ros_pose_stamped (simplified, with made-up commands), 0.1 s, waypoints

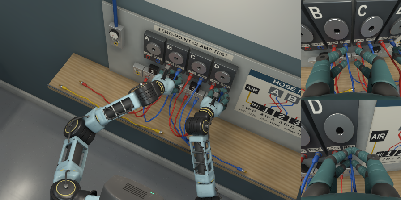R 707 -68 293, 95 -11 -29, -11 -99 -1, 0, tips 19 -2 131, 19 7 133, -19 9 133, -19 -9 132. L 671 123 323, 84 -13 -53, -15 -99 0, 17, tips 19 17 131, 19 -16 131, -19 -17 131, -19 17 131. Base. Camera -162 -157 1559, 48 22 -85, 44 -90 2
right_pose: {position: {x: 0.7066, y: -0.0684, z: 0.2930}, orientation: {x: 0.802, y: -0.050, z: 0.594, w: 0.029}}
right_gripper: {position: 0.0000}
right_thumb: {thumb_x: 0.0186, thumb_y: -0.0017, thumb_z: 0.1311}
right_index: {index_x: 0.0186, index_y: 0.0070, index_z: 0.1326}
right_middle: {middle_x: -0.0186, middle_y: 0.0087, middle_z: 0.1327}
right_ring: {ring_x: -0.0186, ring_y: -0.0088, ring_z: 0.1321}
left_pose: {position: {x: 0.6706, y: 0.1233, z: 0.3234}, orientation: {x: 0.872, y: -0.067, z: 0.483, w: 0.038}}
left_gripper: {position: 0.0168}
left_thumb: {thumb_x: 0.0186, thumb_y: 0.0166, thumb_z: 0.1312}
left_index: {index_x: 0.0186, index_y: -0.0164, index_z: 0.1311}
left_middle: {middle_x: -0.0186, middle_y: -0.0165, middle_z: 0.1313}
left_ring: {ring_x: -0.0186, ring_y: 0.0169, ring_z: 0.1309}
base: {forward: 0.0000, left: 0.0000, turn_left: 0.000}

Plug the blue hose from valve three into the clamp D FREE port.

right_pose: {position: {x: 0.7068, y: -0.0682, z: 0.2933}, orientation: {x: 0.804, y: -0.050, z: 0.592, w: 0.029}}
right_gripper: {position: 0.0002}
right_thumb: {thumb_x: 0.0186, thumb_y: -0.0022, thumb_z: 0.1266}
right_index: {index_x: 0.0186, index_y: -0.0020, index_z: 0.1236}
right_middle: {middle_x: -0.0186, middle_y: -0.0018, middle_z: 0.1237}
right_ring: {ring_x: -0.0186, ring_y: 0.0016, ring_z: 0.1236}
left_pose: {position: {x: 0.6700, y: 0.1233, z: 0.3237}, orientation: {x: 0.875, y: -0.069, z: 0.478, w: 0.037}}
left_gripper: {position: 0.0161}
left_thumb: {thumb_x: 0.0186, thumb_y: 0.0168, thumb_z: 0.1312}
left_index: {index_x: 0.0186, index_y: -0.0165, index_z: 0.1311}
left_middle: {middle_x: -0.0186, middle_y: -0.0174, middle_z: 0.1317}
left_ring: {ring_x: -0.0186, ring_y: 0.0171, ring_z: 0.1310}
base: {forward: 0.0000, left: -0.0002, turn_left: 0.000}
